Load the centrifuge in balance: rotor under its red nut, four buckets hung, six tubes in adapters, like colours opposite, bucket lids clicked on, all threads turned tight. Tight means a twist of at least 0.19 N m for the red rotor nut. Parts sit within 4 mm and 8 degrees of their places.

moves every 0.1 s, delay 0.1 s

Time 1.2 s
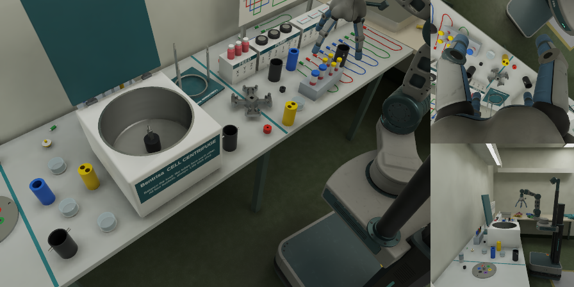C551 R599665491500600500413500451160t500407658i593500658m500593658r407500658e646622441

hold
R500497500
R500490500e500491500
R500483500e500482500
R500481500e501478499
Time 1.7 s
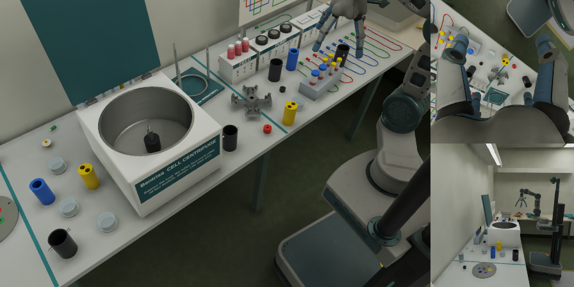C551 R599662492500600500413500451160t500407658i593500658m500593658r407500658e646620441

R500484500e501482500
R500491500e500490500
hold
hold
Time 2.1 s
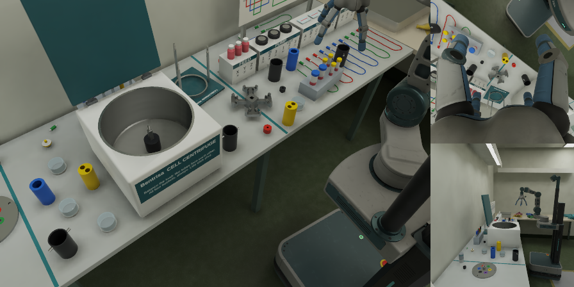C551 R599657491500600500413500451160t500407658i593500658m500593658r407500658e646613441

hold
B501500504
B502500514
B503500526
B504500538
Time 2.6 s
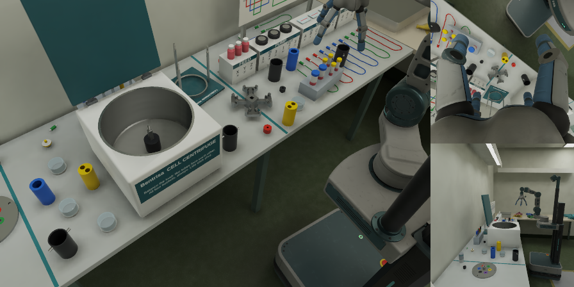C551 R597657491500600500414500450160t500407658i593500658m500593658r407500658e645613441

R499500499 B506500548
B507500556
B508500563
B509501569
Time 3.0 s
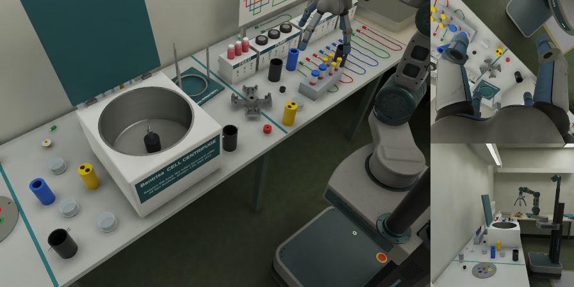C551 R579657484500600500423500436160t500407658i593500658m500593658r407500658e632613443

R499500500 B510501574
B510501576
B510501577
B509501576
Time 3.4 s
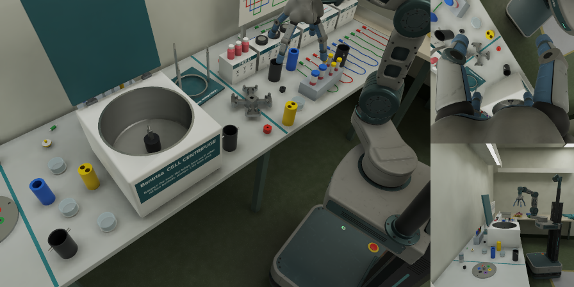C551 R558657473500600500437500422160t500407658i593500658m500593658r407500658e621613443

B509501573
B509501569
B508501563
B507501555
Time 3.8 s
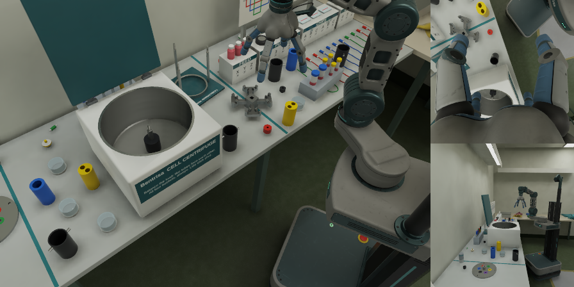C551 R539657454500600500456500410160t500407658i593500658m500593658r407500658e606613440

R501499500 B506500546
B505500536
B503500526
R501500501 B502500515
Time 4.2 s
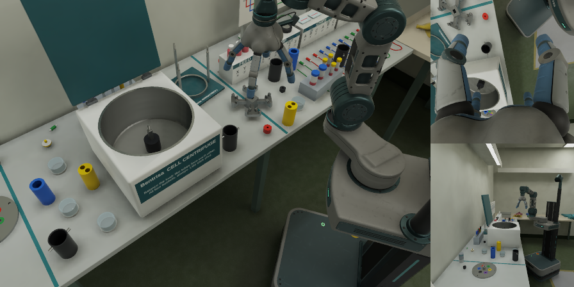C551 R528657440500600500471500404160t500407658i593500658m500593658r407500658e596613435

B502500506
B505500507
B510500516
B516501527
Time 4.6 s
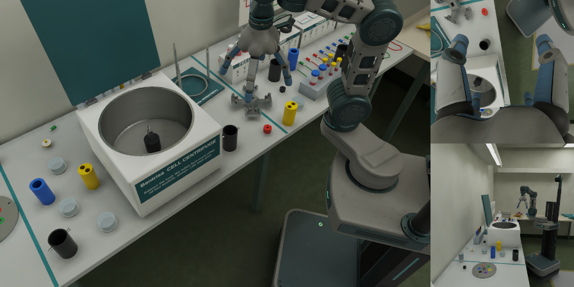C551 R526657438500600500473500404160t500407658i593500658m500593658r407500658e595613435

B522501536
B527501544
R499500499 B532502551
B536502559
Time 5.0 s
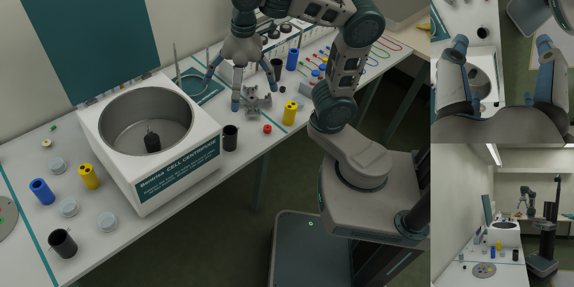C551 R513657428500600500484500401160t500407658i593500658m500593658r407500658e582613433

B540503564
B543503569
B546503573
B547503575
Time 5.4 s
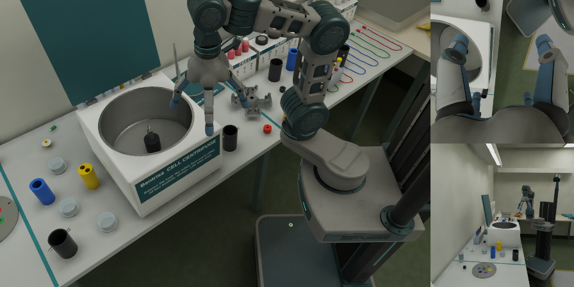C551 R492657406500600500504500400160t500407658i593500658m500593658r407500658e558613425

B548504578
B549504579
R500500499 B548504576
B546503573
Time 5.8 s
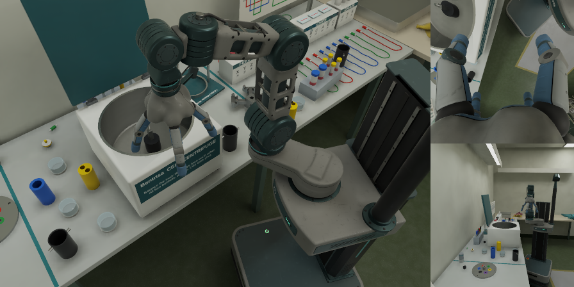C551 R472657375500600500528500404160t500407658i593500658m500593658r407500658e532613409

B544503571
B542503568
B539503563
B535502554
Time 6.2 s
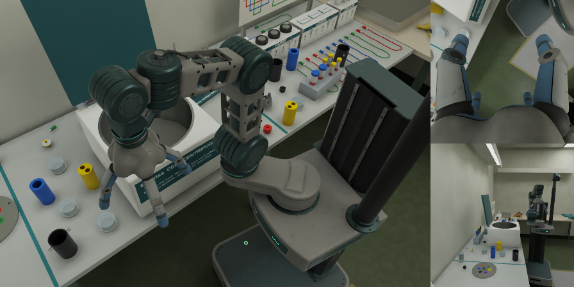C551 R461657343500600500549500413160t500407658i593500658m500593658r407500658e511613390

B530502546
B524502539
B519501531
B513501521
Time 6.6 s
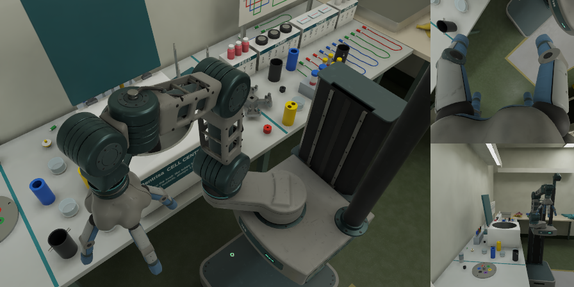C551 R457657320500600500561500421160t500407658i593500658m500593658r407500658e500613374

R500500502 B507501513
R500500502
hold
hold
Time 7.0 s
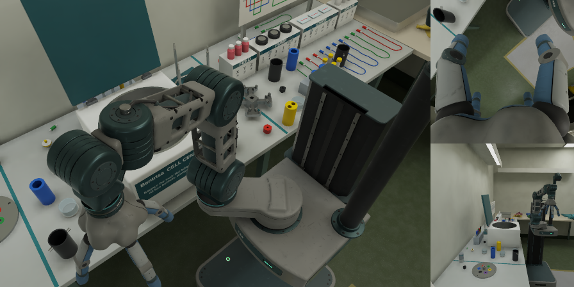C551 R457657314500600500564500423160t500407658i593500658m500593658r407500658e498613369

hold
R504503511500505500500t500509500i491500500m500491500r509500500 B500500500
R509506523500510500500t500512500i488500500m500488500r512500500
R512508534500514500500t500511500i489500500m500489500r511500500
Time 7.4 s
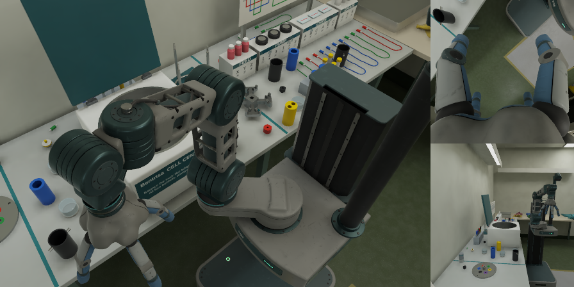C551 R457658315500600500562500422160t500409658i591500658m500591658r409500658e499613371

R511509538500517500500t500511499i490500499m500490499r510500499
R502511538500519500500t500511500i489500500m500489500r511500500
R493511536500519500500t500511500i489500500m500489500r511500500
R488511536501519499500t500512500i489500500m500489500r511500500
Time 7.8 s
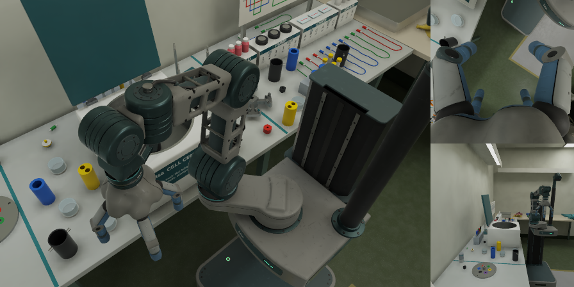C551 R461662331499600500542500409133t500425657i577500658m500577658r423500658e507614384

R487511538500519499500t500511500i489500500m500489500r511500500
R488511543500519500500t500511500i489500500m500489500r511500500
R490511547501518501500t500512500i489500500m500489500r511500500
R492511550501518500500t500512500i489500500m500489500r511500500
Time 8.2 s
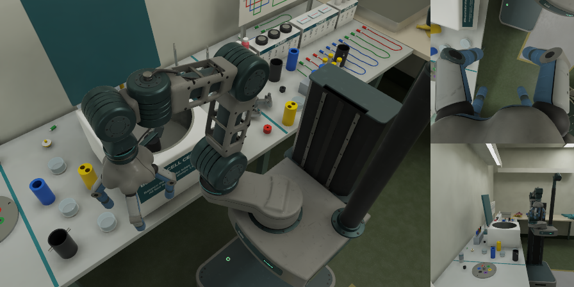C551 R455666347500600499515499401106t500439658i564500658m500564658r436500658e512615390

R495511553500518500500t500510500i488500500m500488500r512500500e516501514
R498509554500518500500t500505500i490500500m500490500r510500500e517500516
R502508555500517500500t500503500i495500500m500495500r505500500e519501511
R505508554500516500500t500503499i497500499m500497499r503500499e521502504
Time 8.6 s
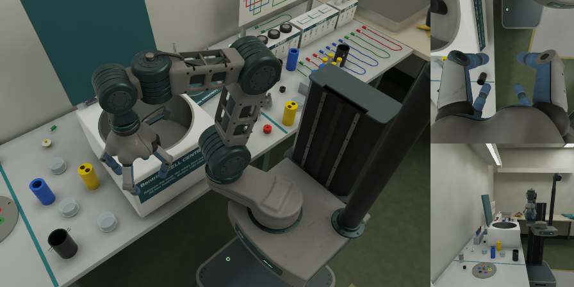C551 R453671369500600500488500401080t500452658i551500658m500551658r449500658e520615395

R509508553500515500500t500507499i491500498m500491498r509500498
R513508553500515500500t500501500i498500500m500498500r502500500
R516508552500515500500t500498500
R520508550501514500500
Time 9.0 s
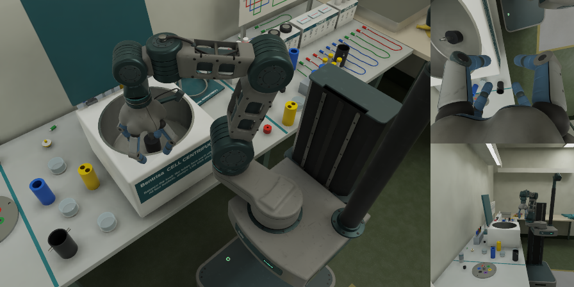C551 R456675393500600500466500406069t500456657i544500657m500544657r456500657e528616397

R523508549501514500500t500498500
R526508548501515500500
R529509546500515500500
R532509543500515500500
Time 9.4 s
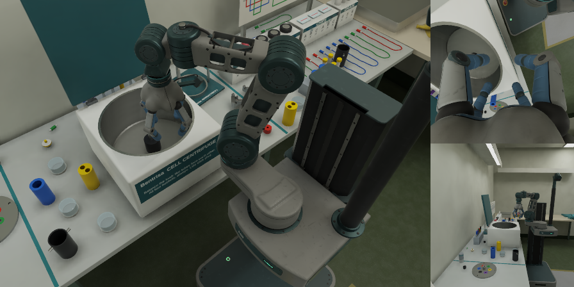C551 R467679416500600500444500417074t500453657i546500658m500546658r454500658e537617396

R535509541501516500500
R537510538501517500500
R539511536501518500500
R540511533501519499500
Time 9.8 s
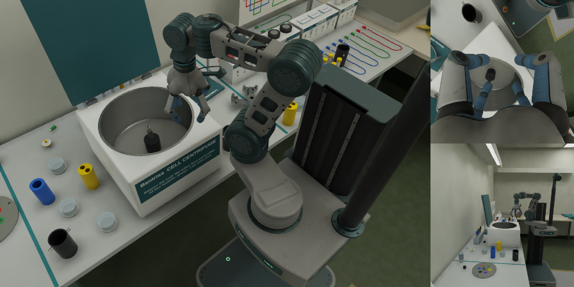C551 R480683432500600499428499431074t500453657i546500658m500546658r454500658e542617394

R540511529501519499500
R538511524501519500500
R537511520501519500500
R534511518500519499500e506499497
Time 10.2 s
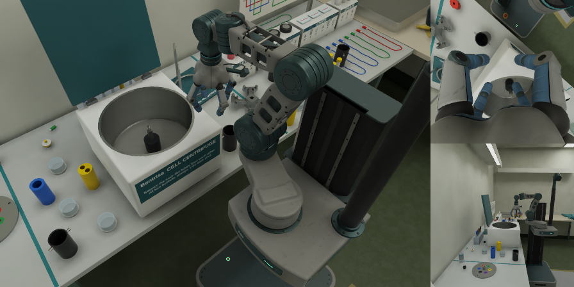C551 R497688445499600500412499453074t500453657i546500658m500546658r454500658e546618391

R530511519500519499500
R526511526500519500500
R521511534501519500500
R518512541501519499500
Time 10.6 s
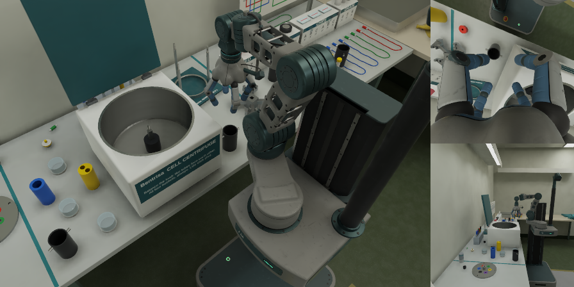C551 R511693454499600499402499480074t500453657i546500658m500546658r454500658e546616392

R517513544501519499500
R517514544501519500500
R517517544501519500500
R517521545501519500500
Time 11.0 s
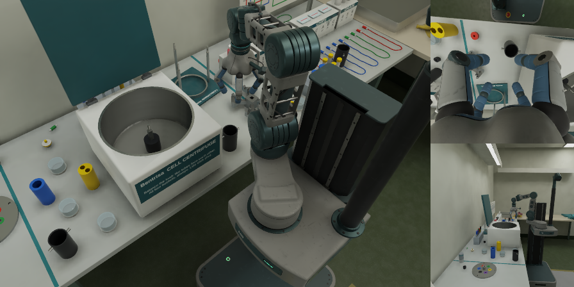C551 R518698471500600499400500508074t500453657i546500658m500546658r454500658e540613406

R516526544501518500500
R516531542501518500500
R515535540501517500500
R514537539501516500500
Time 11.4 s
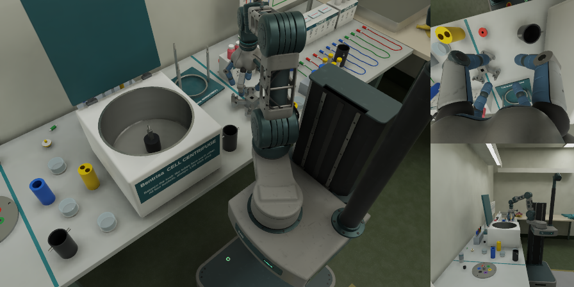C551 R526709490500600499406500535074t500453657i546500658m500546658r454500658e537615425

R513538538501516499500
R513539537501516499500
R513540536502515500500
R512538533502514500500
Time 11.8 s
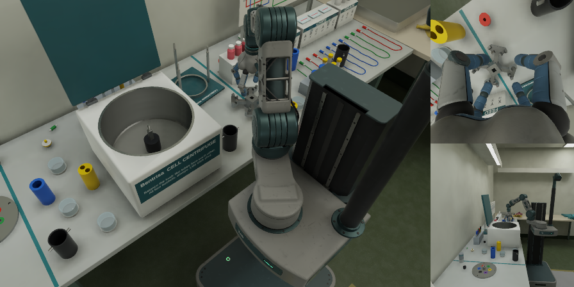C551 R532725506500600499417501556074t500453657i546500658m500546658r454500658e537623445

R509535528501512500500
R504530518501507500500
R500524507
R499513501
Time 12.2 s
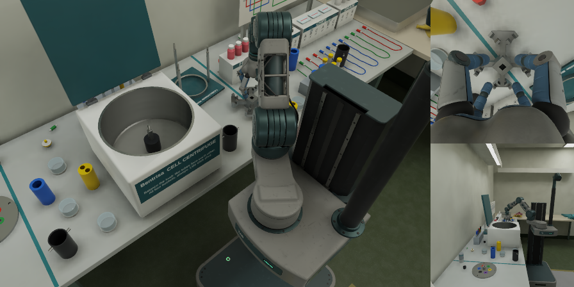C551 R537741517500600499428501569074t500453657i546500658m500546658r454500658e538634458

hold
R499500500
hold
hold
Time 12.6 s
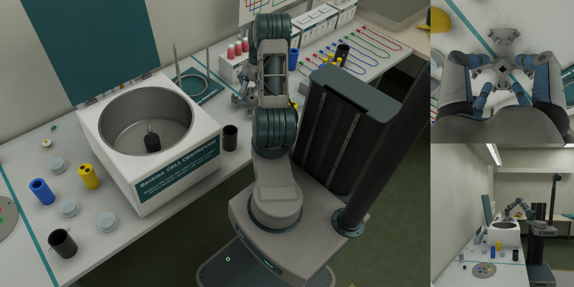C551 R536744517500600500428500569074t500453657i546500658m500546658r454500658e538636459

hold
R500500500
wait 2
R500501501t500511500i495500500m500495500r505500500
R500503501500499500500
R499505501t500505500i494500500m500495500r505500500
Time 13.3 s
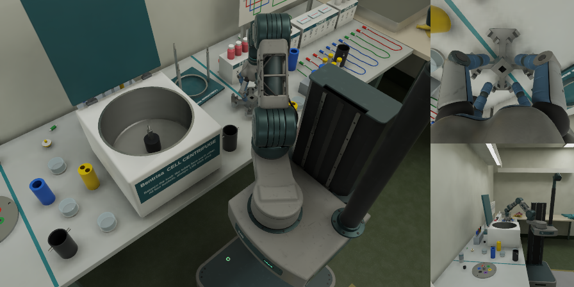C551 R536744518500600500428500569071t500455657i546500658m500546658r454500658e538636460

R499505501t500503500i495500500m500495500r505500500
R500505500t500501500i495500500m500495500r505500500
R500505500t500503500i495500499m500495499r505500499
R500505500t500510498i486500496m500486496r514500496
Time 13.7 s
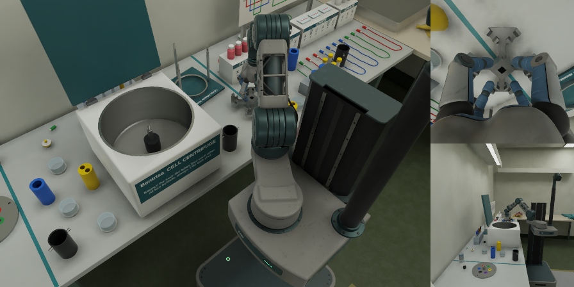C551 R536746518500600500427500568057t500463657i539500658m500539658r461500658e538637461

R500504500t500503500i495500499m500495499r505500499
R500504500t500497501i502500501m500502501r498500501
R500505500t500494501m500506502r494500502
R500505500
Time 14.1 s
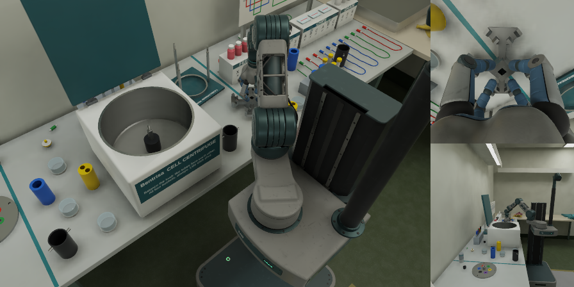C551 R536748518500600500427500568049t500466657i533500657m500534657r466500657e538639462

R500505500
R500505500
R500505500
R500505500
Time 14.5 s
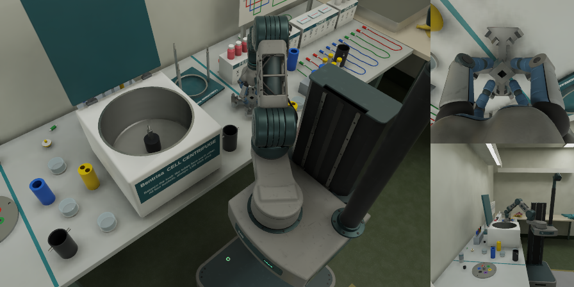C551 R536751518500600500427500568054t500463657i536500657m500536657r464500657e537640462

R500505500
R500505500
R500505500
R500503500t500511500i490500500m500490500r510500500
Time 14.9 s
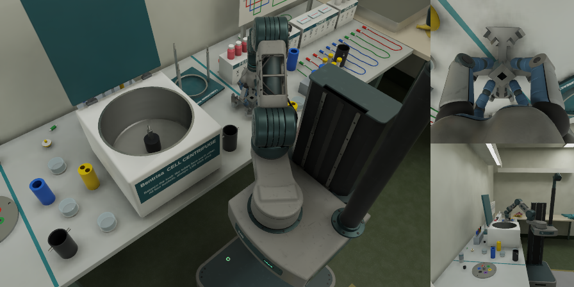C551 R536753518500600500427500568054t500463657i536500658m500536657r464500657e537641463

Rt500507498i489500497m500490497r510500497
Rt500503500i496500500m500496500r504500500
Rt500499500i499500500m500496500r501500500
Rt500511497i484500494m500485494r516500494
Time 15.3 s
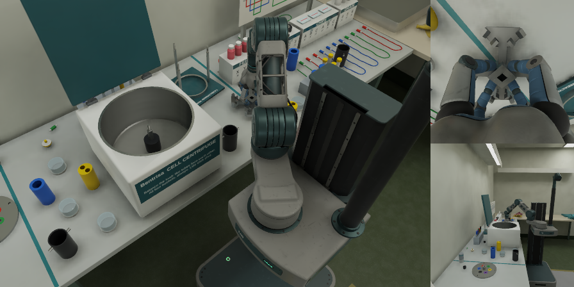C551 R536754518500600500427500568041t500469657i530500657m500530657r470500657e537641464

Rt500522490i468500483m500469484r532500484
Rt500528485i459500474m500460474r541500474
Rt500526486i461500475m500461475r539500475
Rm500462476r538500476
Rt500525487i462500476m500463476
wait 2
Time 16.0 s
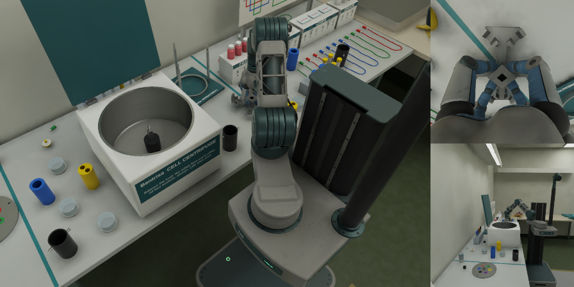C551 R536754518500600500427500568035t500473656i527500656m500527656r473500656e537641464

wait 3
R500485500
R499469499
R496456496
R490449492500501500500e498474477
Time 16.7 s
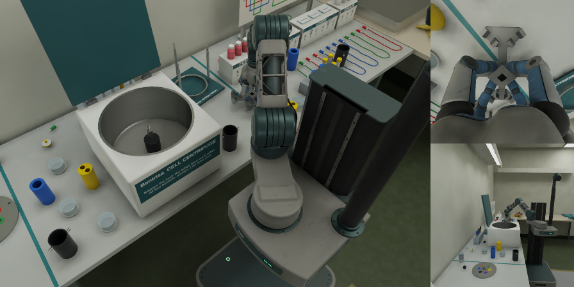C551 R536746518500600500427500568035t500473656i527500656m500527656r473500656e537638461

R482449487
R477451481500501500500
R472454478500501500500
R471454478
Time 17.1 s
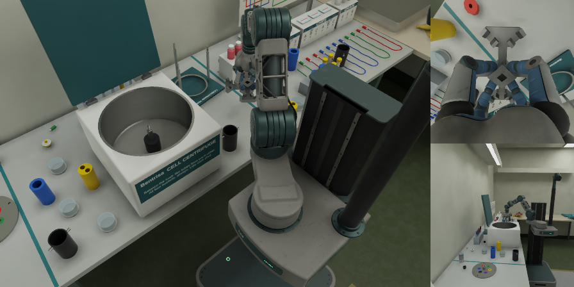C551 R526723511500600501428499570035t500473656i527500656m500527656r473500656e533624446

R471455478499501500500
R471456477499502500500
R469457477
R468459476500501500500
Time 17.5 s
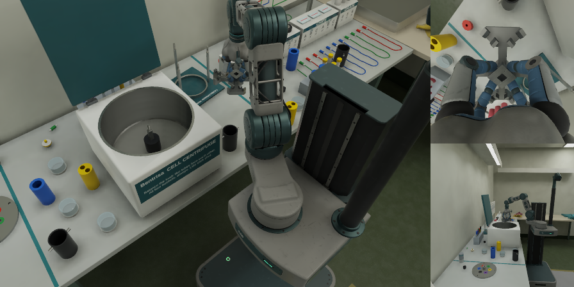C551 R516707502500600500430500571035t500473656i527500656m500527656r473500656e529619436

R466462474500502500500
R463466472t500524487i463501476m500463477r537501476e491494476
R460473470499501500500
R459479468499502500500
